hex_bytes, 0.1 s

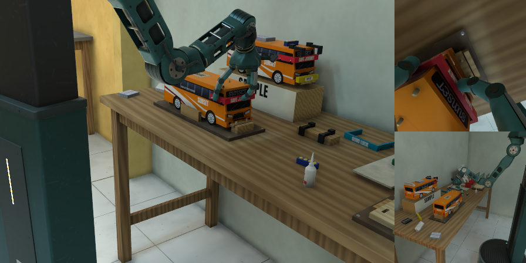R 155 361 1265, 2 100 1, -35 2 -94, 92, tips 0 -71 151, 3 2 150, -76 44 149. Base. Camera 481, 1 36 93, 100 -3 0

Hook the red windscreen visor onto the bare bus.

8008008008008008004EE8008008008008008007F38087FB800800800
